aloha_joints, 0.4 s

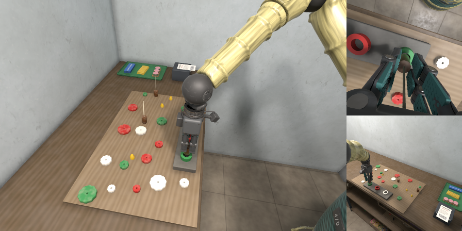R joints 136 27 45 115 -57 -60 47, 639 -72 99, 0 0 -100, -28 96 0, 21. Torso joints 543. Camera 519 374 607, 30 -71 -64, -90 -43 5
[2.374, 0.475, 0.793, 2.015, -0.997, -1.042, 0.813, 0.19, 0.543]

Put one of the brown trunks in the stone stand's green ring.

[2.370, 0.470, 0.791, 2.016, -1.000, -1.034, 0.817, 0.12, 0.543]
